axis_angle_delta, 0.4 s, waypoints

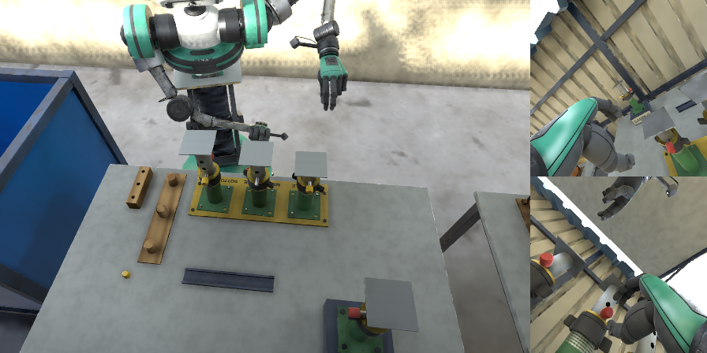R 480 162 195, 96 -27 0, 4 15 99, 35, tips 15 22 124, 23 72 125, 6 72 126, -10 40 66, -21 39 60. L 488 365 393, 48 -5 -88, -87 9 -48, 66, tips 15 -6 124, 24 -87 125, 6 -88 125, -10 -40 66, -21 -39 60. Base. Camera 1219 67 1074, -58 8 -81, 16 99 -1

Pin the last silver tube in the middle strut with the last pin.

right position: 3.3 -1.0 0.1; gripper: 3.5; thumb: 0.0 0.0 0.0; index: 0.0 0.0 0.0; middle: 0.0 0.0 -0.1; little: 0.0 0.0 0.0
left position: 0.0 0.0 0.0; gripper: 6.6; thumb: 0.0 0.0 0.0; index: 0.0 0.0 0.0; middle: 0.0 0.0 0.0; ring: 0.0 0.0 0.1; little: 0.0 0.0 0.0
